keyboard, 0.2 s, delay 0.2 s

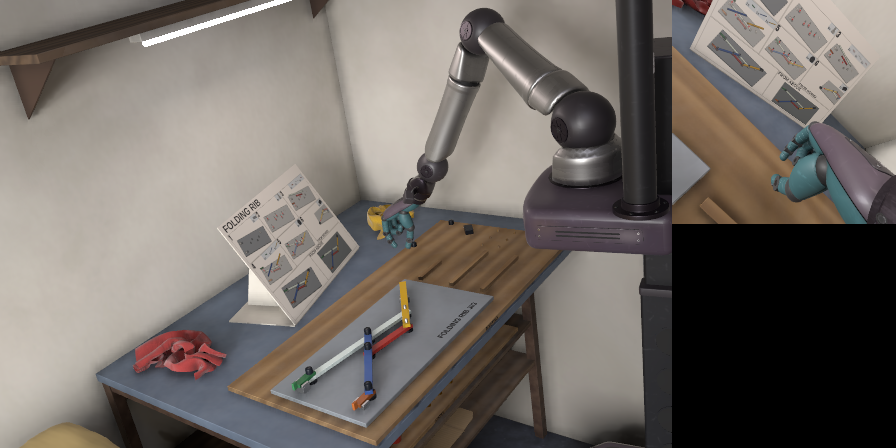R 17 821 1768, 0 100 0, -88 0 47, 12, tips 15 28 125, 15 65 125, 7 43 74, -9 40 66, -21 39 59. Base. Camera 1661, -7 38 92, 98 18 0

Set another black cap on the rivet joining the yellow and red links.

> d10 f6 w33 e2
